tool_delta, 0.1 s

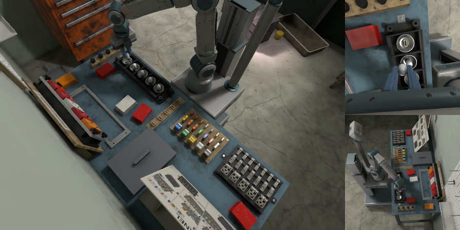R -196 749 741, 1 100 0, 77 -1 64, 19. Base. Camera 873, 4 88 47, 100 -5 0

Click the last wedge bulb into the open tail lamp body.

R539512525501500500490 B500500500
